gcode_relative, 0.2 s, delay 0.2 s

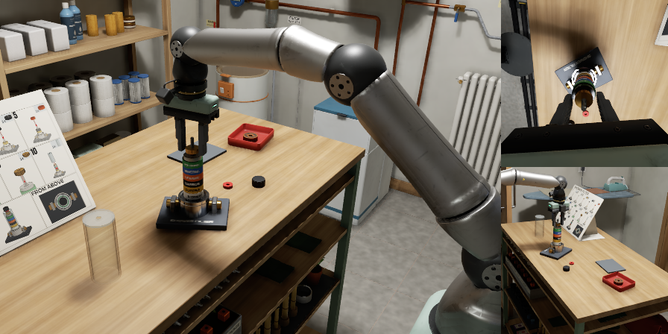R 676 22 179, 0 0 -100, 98 17 0, 42. Camera 14 778 651, 49 -74 -46, -82 -57 3

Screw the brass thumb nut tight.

G91 G1 X0.0 Y0.0 Z0.0 A0.0 B0.0 C24.4 S41.7
